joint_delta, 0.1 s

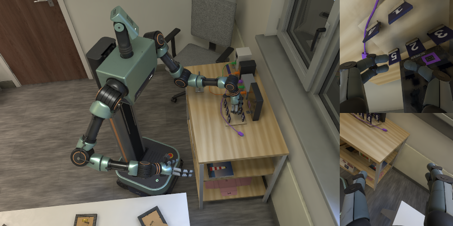R joints -25 45 115 87 -35 8, 447 -247 142, 61 62 -49, 79 -47 38, 126, tips 0 -75 146, 12 74 147, -12 74 147. L joints 23 7 83 6 -89 -96, 602 292 89, 29 2 -96, 8 100 5, 29, tips 0 24 129, 12 -22 130, -12 -23 130. Torso joints 737. Base. Camera 813 -938 1558, -32 55 -77, 90 42 -8

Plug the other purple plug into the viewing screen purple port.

R500500500501500500500 L565439398463492444501t500500500i500500500m500500500 B500500500
